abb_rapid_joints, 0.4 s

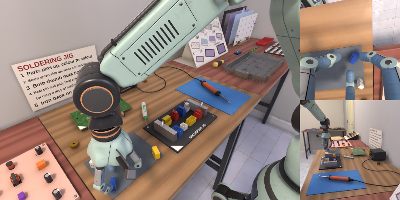R joints -47 21 101 -11 51 7, 320 352 869, 0 0 -100, 70 72 0, 41, tips 0 -28 146, 25 15 147, -24 15 146. Torso joints 153. Base. Camera 81 491 1269, 55 -62 -56, -76 -65 -2
MoveAbsJ [-47.1,20.5,101.0,-10.7,51.3,7.4], vmax, fine, tool0;
g_MoveTo 40.6;
Set_thumb [0.0,-28.2,146.5];
Set_index [24.6,14.6,146.6];
Set_middle [-24.0,14.5,146.1];
Set_torso [153.0];
Set_base [0.0,0.0,0.0];

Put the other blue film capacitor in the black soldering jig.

MoveAbsJ [-46.8,22.1,102.3,-11.1,48.4,7.7], vmax, fine, tool0;
Set_thumb [0.0,-28.3,146.5];
Set_index [24.5,14.5,146.7];
Set_middle [-24.0,14.4,146.2];
Set_base [-0.2,0.0,0.0];
